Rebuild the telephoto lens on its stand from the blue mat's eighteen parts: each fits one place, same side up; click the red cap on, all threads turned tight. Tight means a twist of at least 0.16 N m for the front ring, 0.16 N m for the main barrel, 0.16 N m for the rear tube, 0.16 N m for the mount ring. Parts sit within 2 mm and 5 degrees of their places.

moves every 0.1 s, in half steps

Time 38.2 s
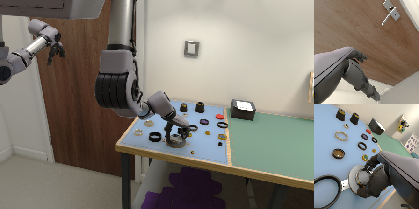C524 R528627456500600498582501557065t515506624i524586625m505586625r489540562l473538557e479544376 L364566546475594523477518404096t515512623i526395624m505394625r484394622l460398603e357554438

R500498500504402501500t500501500r500500504
R500498500504408501500
R500498500502414501500l500500501
R497498501502418501500r500500501
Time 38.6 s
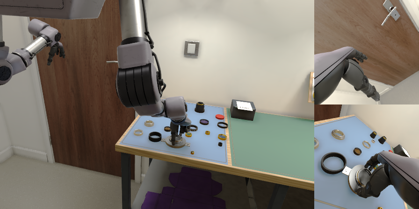C524 R528627456501600499528501596065t515507624i524587625m505587625r489540565l473538559e493539369 L364566546475594524477518404096t515512623i526395624m505394625r484394622l460398603e357554438

R499498502501418503500
R499498502501414503500
R499498502499410502500
R497498501499404502500
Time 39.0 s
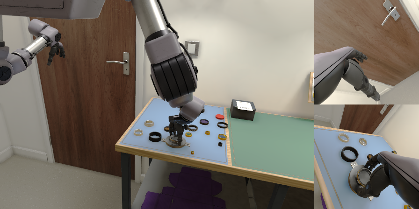C524 R528627456502600499464502593065t515507624i524587625m505586625r489540566l473538559e512533371 L364566546475594524477518404096t515512623i526395624m505394625r484394622l460398603e358554438

R498498499499394504500m500499500
R500498500499390504500
R499498502500388504500
R499498502500386504500m500501500
